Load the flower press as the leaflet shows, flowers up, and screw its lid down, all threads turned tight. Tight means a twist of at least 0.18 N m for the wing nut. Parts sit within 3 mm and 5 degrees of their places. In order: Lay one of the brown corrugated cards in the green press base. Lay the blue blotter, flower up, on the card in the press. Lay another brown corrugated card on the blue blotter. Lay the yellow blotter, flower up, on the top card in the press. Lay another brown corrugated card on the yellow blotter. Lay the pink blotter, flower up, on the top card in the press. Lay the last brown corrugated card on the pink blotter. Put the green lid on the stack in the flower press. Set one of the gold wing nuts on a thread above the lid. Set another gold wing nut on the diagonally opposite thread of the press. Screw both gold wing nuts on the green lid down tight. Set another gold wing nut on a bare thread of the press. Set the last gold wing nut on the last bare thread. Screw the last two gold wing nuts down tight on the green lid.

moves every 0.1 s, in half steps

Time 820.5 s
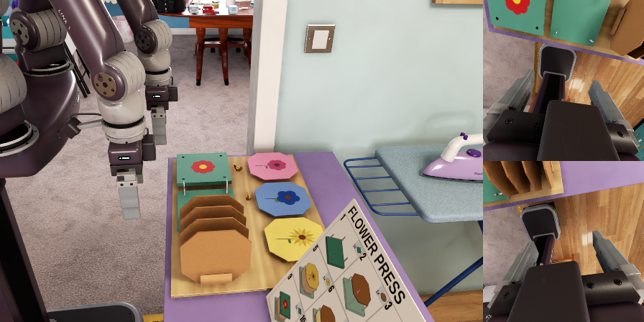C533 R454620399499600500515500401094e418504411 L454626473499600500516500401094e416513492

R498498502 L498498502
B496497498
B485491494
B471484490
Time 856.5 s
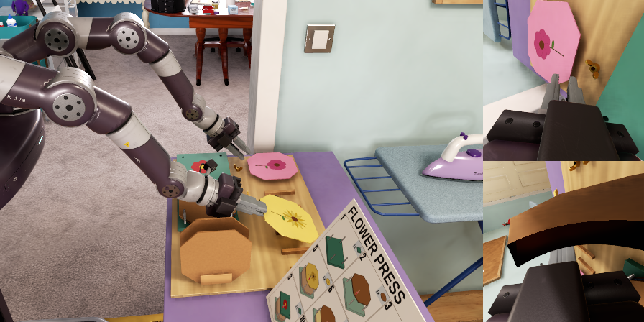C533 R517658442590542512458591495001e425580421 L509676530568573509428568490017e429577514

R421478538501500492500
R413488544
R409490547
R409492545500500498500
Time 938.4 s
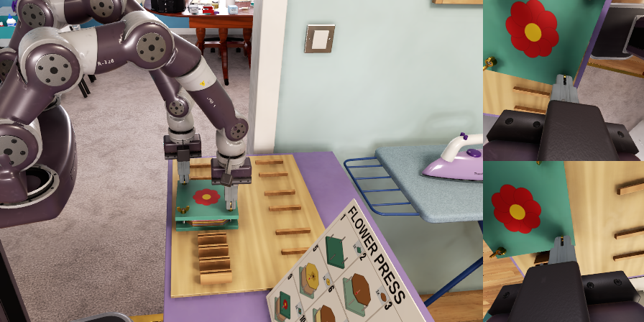C533 R498669456501600500600499498002e457558437 L465669484500600500400500493002e429552489

R498498500502620502500 L498500502502620498500
R498500500502618500500 L498500502502618500500
R498500500502602500536 L500500502502602500536
R498498500502520500500 L500500502502520498500
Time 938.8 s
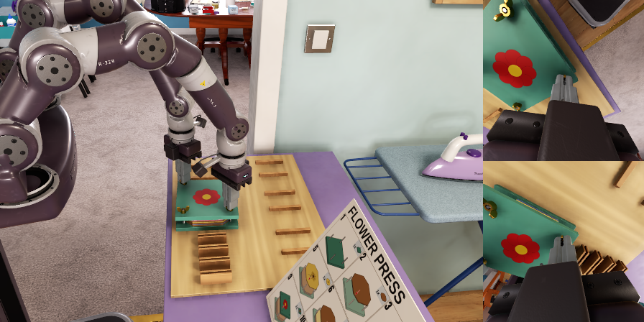C533 R498669456500600500564500423016e458558437 L465669484500600500429500571007e429552489

R498498500500430498500 L500500500500430498500
R498498500500390498500 L496498500500390500500
R498498500500382500500 L496496500500382500500
R498498500498382500500 L498498500500382500500
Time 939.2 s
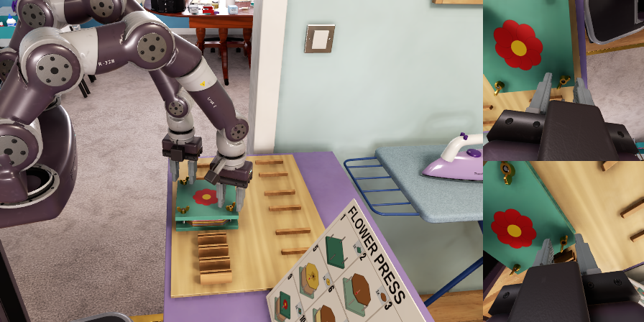C533 R498669456500600500598500480038e457558436 L465669484500600500401500511038e428552489

R498498500498380498500 L498498500500380500500
R498498500500380498500 L498498500498380500500
R498498500500382500500 L498498500498382500500
R498498500500382500500 L498500500500380500500
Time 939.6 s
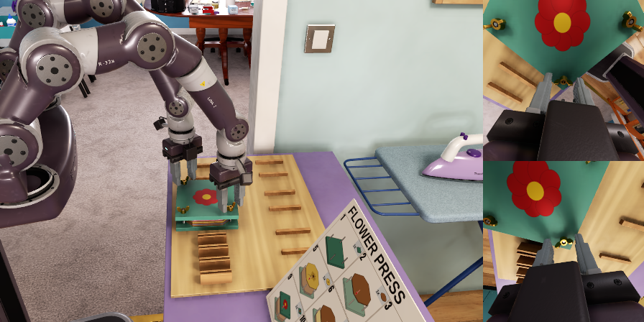C533 R498669456500600500577500564038e458558436 L465669484500600500430500429038e428552489

R498498500500382498500 L498500500500382500500
R498498500500382498500 L498498500498382500500
R498498500498396500462 L496498500498396500462
R498498500498478500500 L496498500500480500500
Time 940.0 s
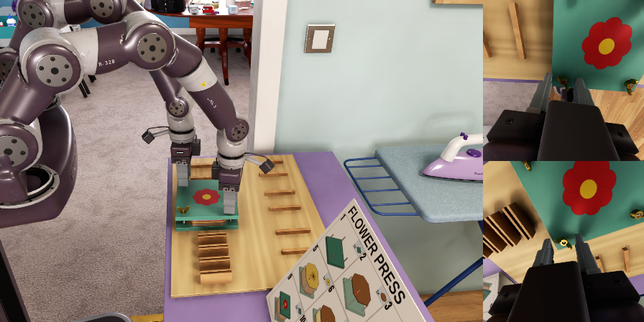C533 R498669456500600500502500600031e458558437 L465669484500600500508500400027e429552489

R498498500500570500500 L498498500500570500500
R498498500502612500500 L500498500500610500500
R498498500502618500500 L500498500502618500500
R498498500500618500500 L500498500502618498500
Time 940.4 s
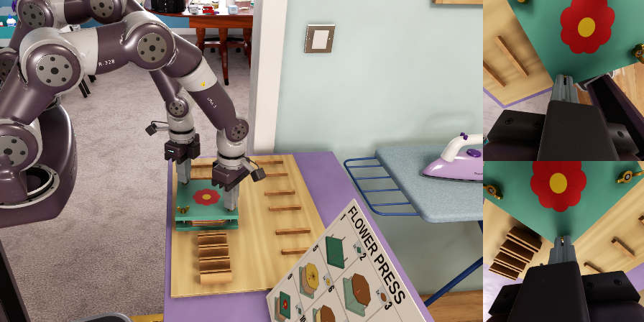C533 R498669456500600500565500576002e458558436 L465669484499600500443500418002e429552489

R498498500500618500500 L498498500500618498500
R498498500502620500500 L498498500500620500500
R498498500502618500500 L498498498502618500500
R498498500502620500500 L498498498502620498500
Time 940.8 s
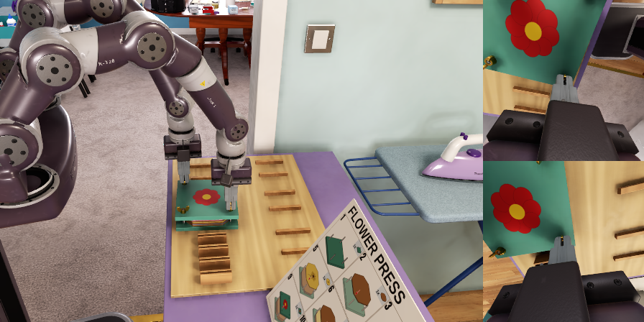C533 R498669456501600500600499498002e457558437 L465669484500600500400500493002e429552489

R498498500502620500500 L498498498500620498500
R498498500502618500500 L498498500502618500500
R498498500504610500500 L498498500502610500500
R498498500502572500500 L498498500502572500500
